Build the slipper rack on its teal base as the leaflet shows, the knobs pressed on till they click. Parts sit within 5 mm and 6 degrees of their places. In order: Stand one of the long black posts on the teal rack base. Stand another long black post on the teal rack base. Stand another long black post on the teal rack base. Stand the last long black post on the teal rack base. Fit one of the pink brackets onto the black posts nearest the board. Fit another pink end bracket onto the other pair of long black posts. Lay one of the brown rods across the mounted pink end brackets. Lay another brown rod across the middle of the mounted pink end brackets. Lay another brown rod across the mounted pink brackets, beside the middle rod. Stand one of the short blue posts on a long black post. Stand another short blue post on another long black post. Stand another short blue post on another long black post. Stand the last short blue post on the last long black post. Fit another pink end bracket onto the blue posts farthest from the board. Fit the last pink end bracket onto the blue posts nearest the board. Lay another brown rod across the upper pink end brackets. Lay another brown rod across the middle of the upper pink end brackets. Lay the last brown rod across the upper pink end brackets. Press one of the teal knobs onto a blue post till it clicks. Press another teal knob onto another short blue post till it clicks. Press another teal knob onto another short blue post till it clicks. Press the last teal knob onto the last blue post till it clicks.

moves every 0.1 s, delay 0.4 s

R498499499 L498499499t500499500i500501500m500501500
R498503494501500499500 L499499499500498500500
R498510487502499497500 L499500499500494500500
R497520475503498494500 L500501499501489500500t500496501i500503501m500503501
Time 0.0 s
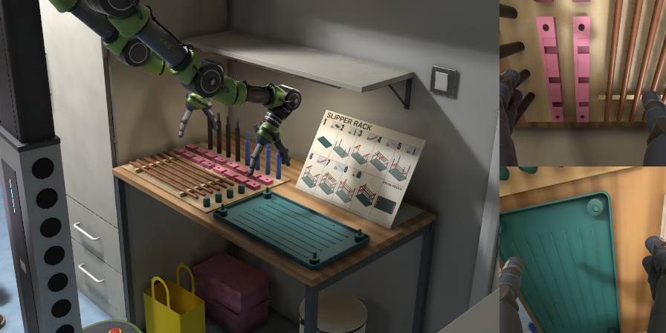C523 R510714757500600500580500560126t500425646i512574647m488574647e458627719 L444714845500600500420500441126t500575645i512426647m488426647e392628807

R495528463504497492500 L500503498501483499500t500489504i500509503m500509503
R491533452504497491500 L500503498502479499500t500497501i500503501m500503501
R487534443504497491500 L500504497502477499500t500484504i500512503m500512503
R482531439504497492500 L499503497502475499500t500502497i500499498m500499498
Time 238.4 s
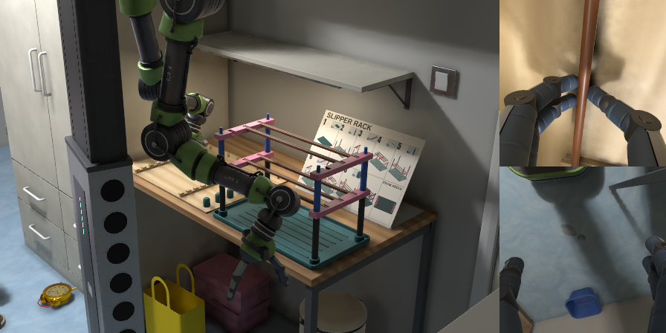C523 R499730601500600500589500546126t500425646i512574647m488574647e441646644 L443742824513599511427517434008t500512645i512487647m488487647e421645758

L502480499501500499500m500510496
L509471497503499497500
L517465493505497494500
L528458489507496491500
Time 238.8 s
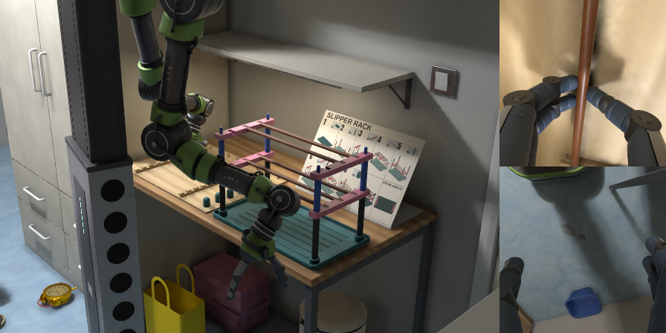C523 R499730601500600500589500546126t500425646i512574647m488574647e441646644 L443742824513599511427517434007t500511645i512487646m488487646e421645757

L536452486508495488500
L541447483509494486500
L543445481509494485500
L544444479509495485500
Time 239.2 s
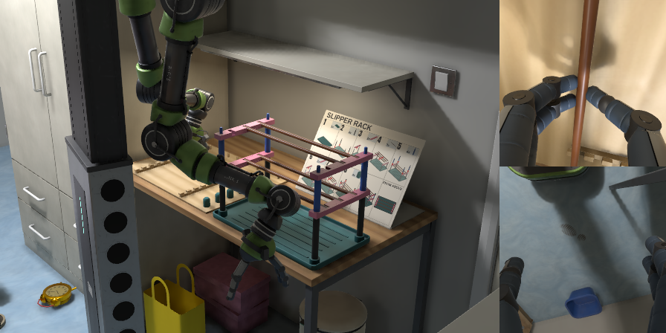C523 R499730601500600500589500546126t500425646i512574647m488574647e441646644 L447734823516598515429522433007t500511645i512487646m488487646e419647750

L544444477508495485500
L543445475508496485500
L542445473507496485500
L541446471507496486500
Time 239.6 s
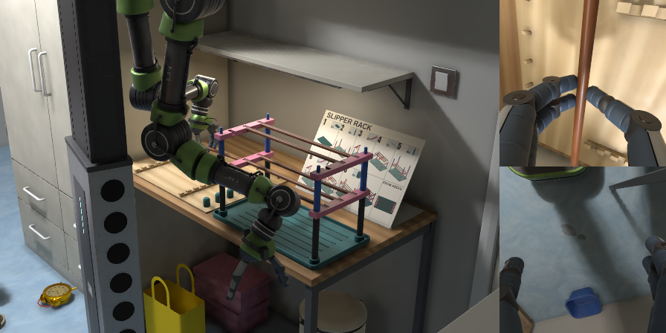C523 R499730601500600500589500546126t500425646i512574647m488574647e441646644 L460718819528593525437538432007t500511645i512487646m488487646e415648739

L540446469507496486500
L539447466506497487500
L538448462506498488500
L536450458505499489500
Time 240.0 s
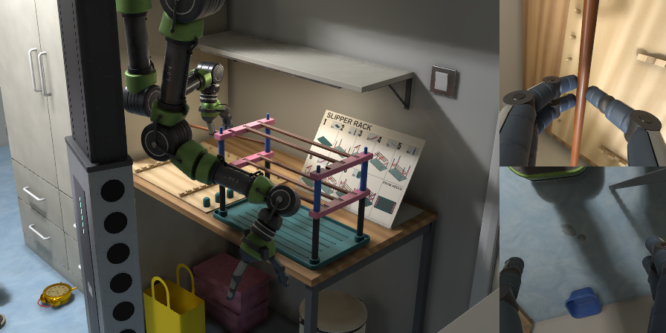C523 R499730601500600500589500546126t500425646i512574647m488574647e441646644 L474700812540585535447552433007t500511645i512487646m488487646e411649732

L533453453505499490500
L531457449506500491500
L529460444506501492500
L526466439507502493500
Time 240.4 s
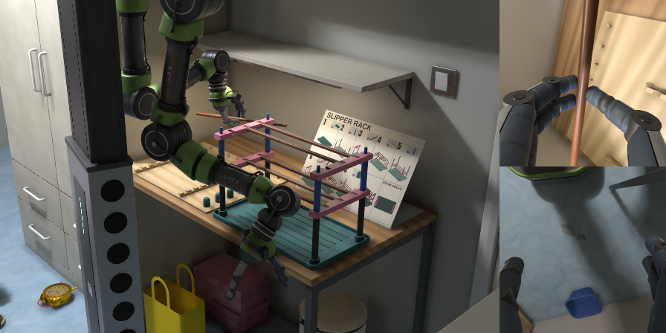C523 R499730601500600500589500546126t500425646i512574647m488574647e441646644 L487684801549576542457563436007t500511645i512487646m488487646e407649728

L523471435507502494500
L520478432508503495500
L517484430509503496500
L515491428509504497500
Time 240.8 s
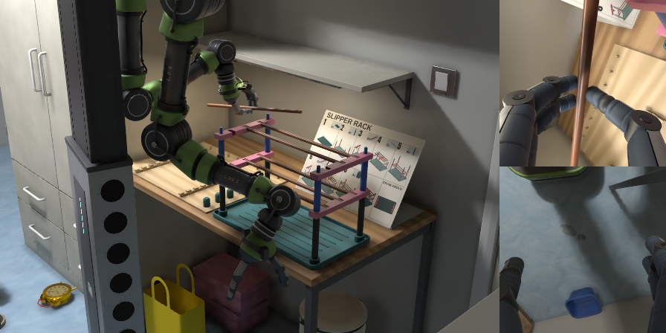C523 R499730601500600500589500546126t500425646i512574647m488574647e441646644 L497670786555569547463571440007t500511645i512487646m488487646e402648727

L512496426509504498500
L511500425509504499500
L509503425508504500500
L509505425508503500500
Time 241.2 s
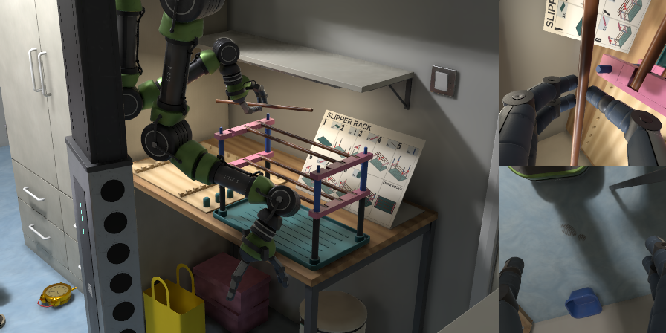C523 R499730601500600500589500546126t500425646i512574647m488574647e441646644 L504663765559561552465578448007t500511645i512487646m488487646e398648731

L509507425507503500500
L508508425506503500500
L507510426505503500500
L506510431504502500500
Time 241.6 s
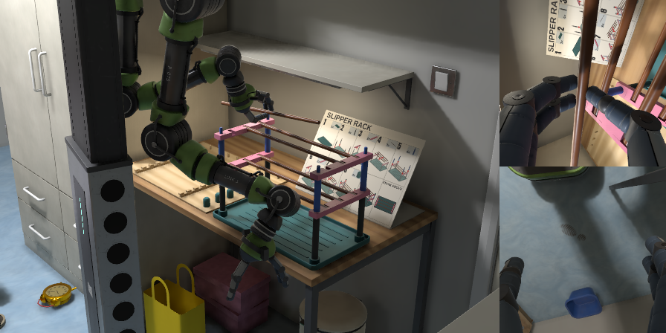C523 R499730601500600500589500546126t500425646i512574647m488574647e441646644 L507663742562556556464583457007t500511645i512487646m488487646e402648735

L505510438
L504508451502501500500
L502506464
L501504478
